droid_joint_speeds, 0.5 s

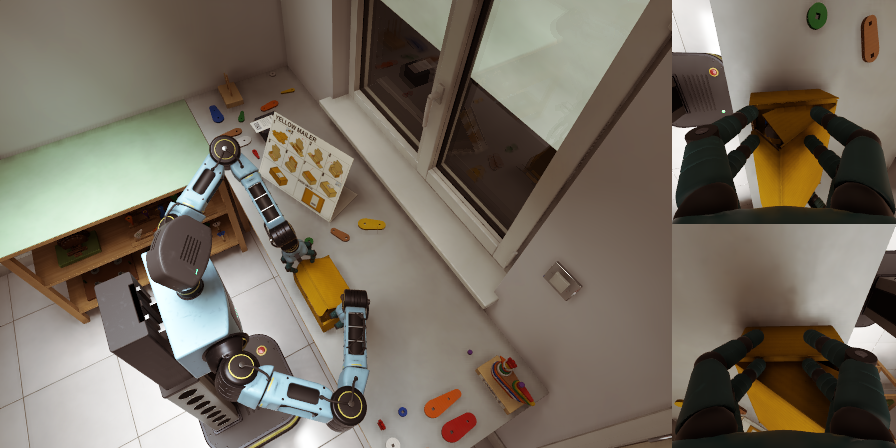R joints 67 46 -83 106 78 -76 -121, 441 -123 836, 0 19 -98, -100 1 0, 40, tips 19 -29 131, 19 28 131, -19 29 131, -19 -30 132. L joints 116 36 -128 128 -100 59 91, 394 118 887, 23 0 -97, 97 0 23, 53, tips 18 35 131, 19 -35 131, -19 -36 131, -19 32 131. Torso joints 673. Base. Camera 150 -582 2197, 27 49 -83, 88 -48 0

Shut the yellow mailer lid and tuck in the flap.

[-0.08, 0.18, 0.10, 0.05, 0.17, 0.20, -0.19, 0.64, 0.000, 0.000, 0.000, 0.000, 0.000, 0.000, 0.000, -0.002, -0.001, 0.000, 0.002, -0.001, -0.25, 0.02, 0.02, 0.05, -0.43, 0.07, 0.23, 0.52, 0.000, 0.000, 0.000, 0.000, 0.000, 0.000, 0.000, 0.002, 0.000, 0.000, 0.005, 0.000, -0.003, 0.000, 0.000, 0.000]
